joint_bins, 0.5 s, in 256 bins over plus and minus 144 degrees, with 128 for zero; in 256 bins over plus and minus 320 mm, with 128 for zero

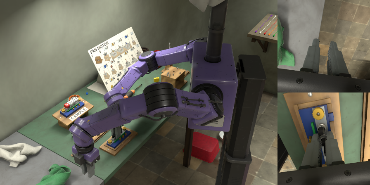R joints 71 8 92 83 39 105 -23, 463 55 869, 0 0 -100, 90 -44 0, 14. L joints 143 41 8 99 -33 -61 96, 497 385 960, 0 0 -100, -90 43 0, 19. Torso joints 783. Base. Camera 159 1236 1916, 13 -82 -55, -99 -15 -1

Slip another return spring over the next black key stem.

128 128 128 128 128 128 128 77 128 128 128 128 128 128 128 52 128 128 128 128
